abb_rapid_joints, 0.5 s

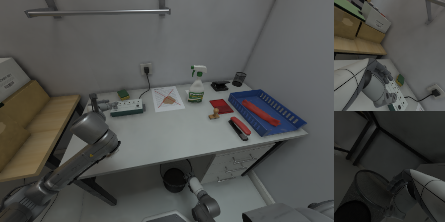R joints -20 6 -19 73 14 11 -12, 386 -219 339, 43 9 -90, 88 17 44, 45, tips 14 20 134, 24 81 135, 7 82 135, -12 82 131. L joints 31 34 -42 132 -11 -96 148, 628 152 927, 78 -51 -37, -46 -86 21, 34, tips 14 -25 134, 25 -75 135, 6 -76 135, -11 -77 131. Torso joints 592. Base. Head -11 43. Camera 134 -20 1297, 72 -14 -68, -20 -98 0
T_ROB_R: MoveAbsJ [-20.3,6.0,-18.9,73.4,13.5,10.7,-11.9], vmax, fine, tool0;
T_ROB_R: g_MoveTo 44.9;
T_ROB_R: Set_thumb [13.6,20.4,134.2];
T_ROB_R: Set_index [24.5,81.3,135.1];
T_ROB_R: Set_middle [6.6,81.5,135.2];
T_ROB_R: Set_ring [-11.6,82.0,131.0];
T_ROB_L: MoveAbsJ [30.8,33.5,-42.3,132.2,-10.9,-96.1,147.6], vmax, fine, tool0;
T_ROB_L: g_MoveTo 34.0;
T_ROB_L: Set_thumb [14.4,-25.3,133.9];
T_ROB_L: Set_index [25.0,-75.3,135.0];
T_ROB_L: Set_middle [6.4,-75.8,135.1];
T_ROB_L: Set_ring [-11.3,-76.6,131.1];
Set_torso [592.5];
Set_base [0.0,0.0,0.0];
Set_head [-11.5,42.9];

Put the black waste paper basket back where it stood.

T_ROB_R: MoveAbsJ [-20.3,5.9,-18.9,73.4,13.5,10.7,-11.9], vmax, fine, tool0;
T_ROB_R: g_MoveTo 44.7;
T_ROB_R: Set_thumb [13.1,20.2,134.1];
T_ROB_R: Set_ring [-11.3,81.7,131.0];
T_ROB_L: MoveAbsJ [30.7,33.6,-42.2,132.3,-10.9,-95.9,147.6], vmax, fine, tool0;
T_ROB_L: g_MoveTo 34.3;
T_ROB_L: Set_thumb [13.8,-24.6,133.8];
Set_base [1.0,21.1,-0.3];
